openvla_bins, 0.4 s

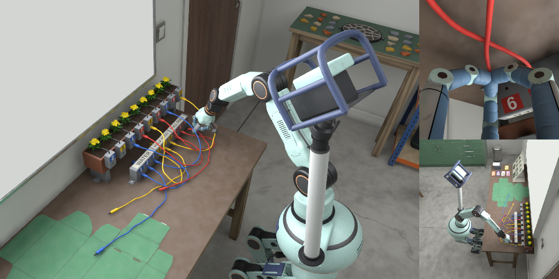R -65 -48 1885, -44 54 72, -90 -26 -35, 0, tips 0 -5 134, 8 5 135, -2 4 134. Base. Camera 1228, 8 -75 -65

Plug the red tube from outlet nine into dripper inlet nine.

130 129 128 128 128 128 26 128 119 140 138 134 148 119 134 148 128 128 128
